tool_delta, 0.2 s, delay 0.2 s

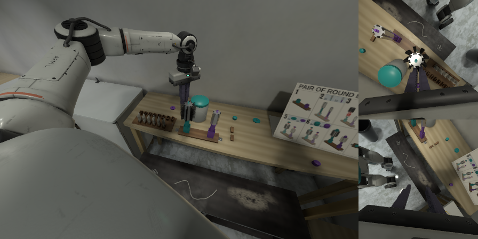R 437 249 52, -16 96 24, 84 0 55, 51. L 24 380 489, 0 100 0, -87 0 -50, 6. Base. Head 38 46. Camera 577, 0 72 70, 100 0 0

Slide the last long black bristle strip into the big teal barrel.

R500500500 L500500501500500500515 B500500500 E499500
